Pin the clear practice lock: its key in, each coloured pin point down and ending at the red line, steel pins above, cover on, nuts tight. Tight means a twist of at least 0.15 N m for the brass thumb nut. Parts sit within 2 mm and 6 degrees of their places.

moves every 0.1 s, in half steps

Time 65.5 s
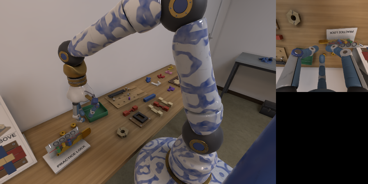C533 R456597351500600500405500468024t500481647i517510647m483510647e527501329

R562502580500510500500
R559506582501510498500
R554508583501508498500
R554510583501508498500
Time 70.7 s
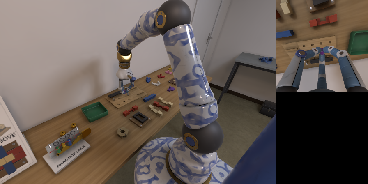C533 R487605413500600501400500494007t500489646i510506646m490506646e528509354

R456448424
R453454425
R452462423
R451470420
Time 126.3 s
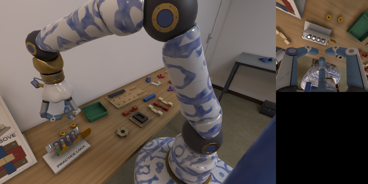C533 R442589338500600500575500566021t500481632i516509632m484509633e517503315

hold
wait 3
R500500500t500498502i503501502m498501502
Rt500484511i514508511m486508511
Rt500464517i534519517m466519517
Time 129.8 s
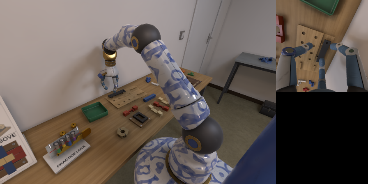C533 R469611431500600500444501583055t500463647i530517647m470517647e511525364

R526524587501462503500
R517528559499474502500
R509532528500486500500
R502520510
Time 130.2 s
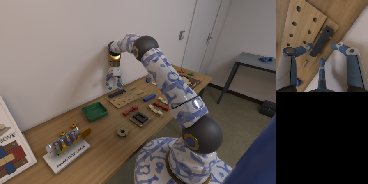C533 R472617442500600499430501572056t500464646i531518647m469518647e513536374

R501506503
R500500500502500501500
hold
hold
hold
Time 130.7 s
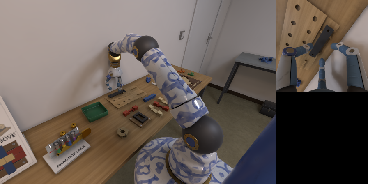C533 R472617442500600500430500571056t500464646i531518647m469518647e513536374

hold
hold
R503512497500502500500
R504524495500504500500
R503530499500504500500
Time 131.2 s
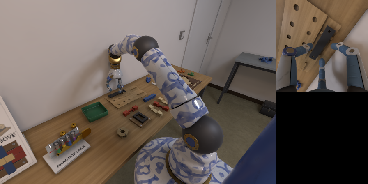C533 R472621441500600500431500573056t500464646i531518647m469518647e512536374

R501532498
R501526498
R501518498
hold
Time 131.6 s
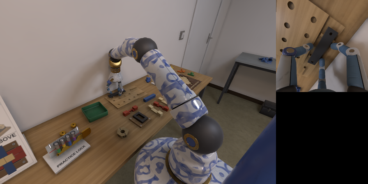C533 R472626441500600500432500573055t500464646i530518647m469518647e512538375

hold
Ri501500500
hold
Rt500503500i498498500m502498500
Rt500508500i493495500m507495500
Rt500512500i490494500m510494500
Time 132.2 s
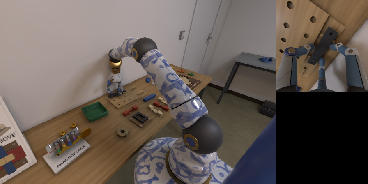C533 R473626441500600500432500573045t500470647i526515647m473515647e512538375

Rt500503499i496498499m503498499
Rt500505498i492495497m507496497
Rt500508496i490493495m510493495
R500496500i492494497m509494497
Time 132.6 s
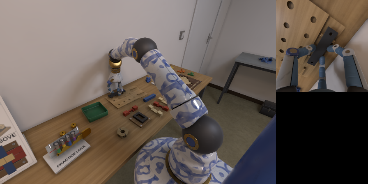C533 R473626441500600500432500573032t500473646i518512645m481513644e512538375

R500476500t500509497i495495498m505495498
R499454497t500508498i495495498m505495498
R493440481
R485438462500498500500
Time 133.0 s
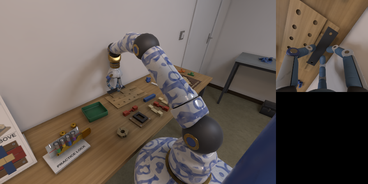C533 R471616438500600500432500573030t500473646i517512644m483512644e513533373

R475446435
R468458417500496500500
R463464408500494500500
R464466406498494499500
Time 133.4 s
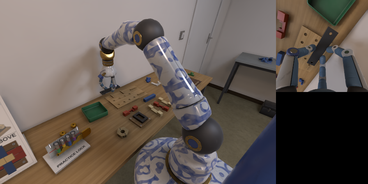C533 R464607420499600501429499571030t500473646i516512644m483512644e513521360

R463470404498496499500
R463474404498496499500
R463476404498496499500
R463480404498494499500
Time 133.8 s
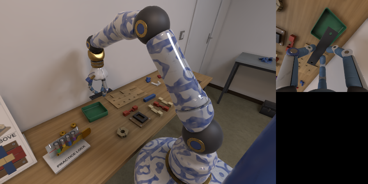C533 R456601398500600500427500568030t500473646i516512644m483512644e514513348

R461482403498494499500
R463484404498496499500
R463486404500496500500
R461486403500494500500
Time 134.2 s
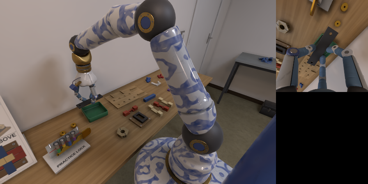C533 R448598377500600501424499565030t500473646i516512644m483512644e514509338

R461490403498494499500
R463492404498496499500
R464498402500496500500
R462502401500494500500
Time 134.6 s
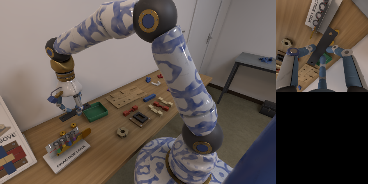C533 R440597354500600501422500562030t500473646i516512644m483512644e513507330

R462506405
R465508413498496499500
R476516438
R487522465499498502500
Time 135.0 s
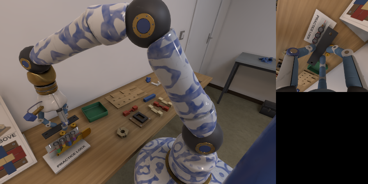C533 R434600338501600500420500560030t500473646i516512644m484512644e509509325

R495516487
hold
hold
hold
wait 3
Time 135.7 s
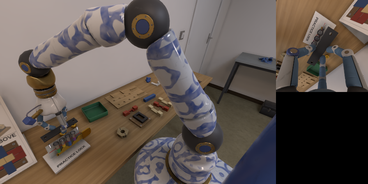C533 R433601337500600500420500560030t500473646i516512644m484512644e508509324

R510502489497500497500
R517508482495500496500
R517512483495500496500
R511514490
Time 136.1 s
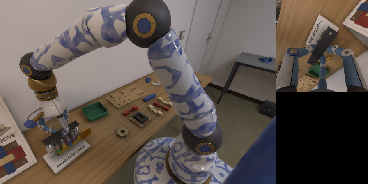C533 R436603334502600497420503560030t500473646i516512644m484512644e509509324

R507516494498500499500
R503516499e494502495
R500520500
R501520498
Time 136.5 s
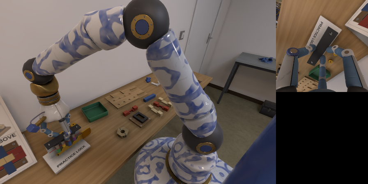C533 R437607333503600497420504560030t500473646i516512644m484512644e507510323

R502512501
hold
R500500500
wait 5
Rt500507498i498496499m502496499
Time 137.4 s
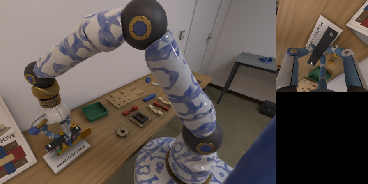C533 R437609333503600497420504560029t500473646i516512644m484512644e507510324

Rt500502499i503499500m497499501
Rt500497500i509502502m491502502
Rt500496500i511503502m489503502
Rt500496501i511503502m490503502
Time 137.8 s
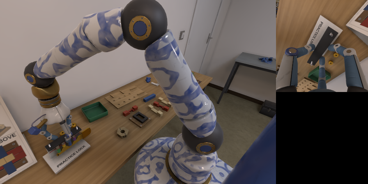C533 R437609333503600497420504560043t500469646i525515646m475515646e507510324

Rt500498500i506502501
R500488500i502501500m498501500
R500466500
R498456508500482500500i499500500
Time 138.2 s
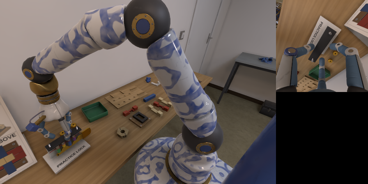C533 R437604334503600497419504558049t500468646i528516647m472516647e508509323

R496458522500450500500
R490470535500426500500
R490486540499414502500
R490498541499408502500
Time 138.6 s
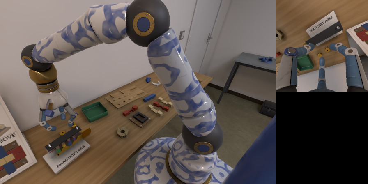C533 R435599341503600499400503505048t500468646i528516647m472516646e509509328

R491506542499406502500
R491512542499408502500
R491518542499408502500
R491522542499406502500
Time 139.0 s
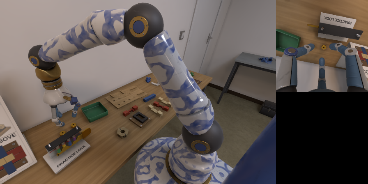C533 R433602351502600501421502439048t500468646i528516647m472516646e507512335

R491526542499406502500
R490530541498406504500
R490536541497408503500
R492542540497410501500
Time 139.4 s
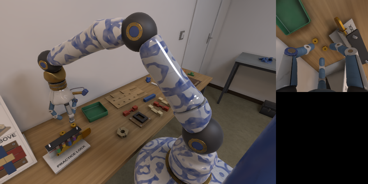C533 R431609360501600500480500402048t500468646i528516647m472516646e505517344

R493548539499412502500
R494548532499428502500
R496544518499458502500
R498532508499482502500
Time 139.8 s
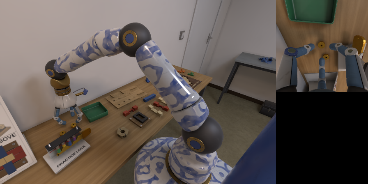C533 R429619366500600500524500403048t500468646i528516647m472516646e503524352

R502514501500494500500
hold
hold
hold
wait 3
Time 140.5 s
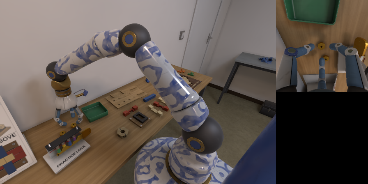C533 R430620366500600500526500403048t500468646i528516647m472516646e502524353

R499510502
R498520504
R499526502
R500528500
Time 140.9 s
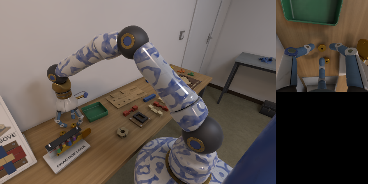C533 R429624366501600500526500403048t500468646i528516647m472516646e501526353

R500524500
R502516501
R502508501
hold
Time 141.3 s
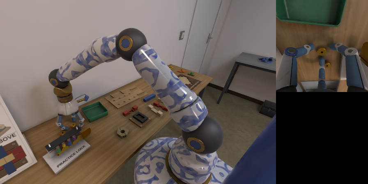C533 R429628366501600500526500403048t500468646i528516647m472516646e500528354

hold
hold
Rt500504500i495497500m504498500
hold
Rt500504500i495497500m504498500
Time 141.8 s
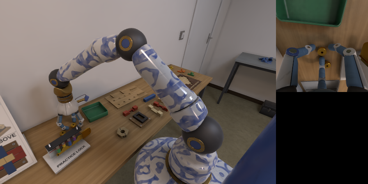C533 R429628367500600500526500403041t500471646i524514647m475514646e500528354

Rt500504500i495497500m504498500
Rt500504500i495497500m504498500
Rt500504500i495497500m504498500
Rt500504500i495497500m504498500
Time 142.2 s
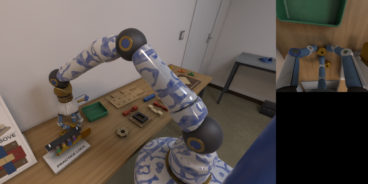C533 R429628367500600500526500403030t500476646i518510647m479512646e500528354

Rt500504500i495497500m504498500
Rt500504500i495497499m504498500
Rt500504500i495497499m504497500
Rt500499500i498499499m501499500
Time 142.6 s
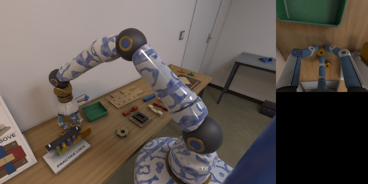C533 R429628367500600500526500403022t500480647i515508647m482510647e500528354

Rt500504498i493496497m506496497
Rt500509496i488493493m512494494
Rt500512495i485491492m515492492
R500488500i486492492
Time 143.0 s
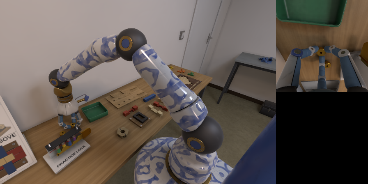C533 R429628367500600500526500403020t500481646i513507646m483509646e500528354

R500466500
R503446495500496500500
R508432488500490500500
R516424479500480500500
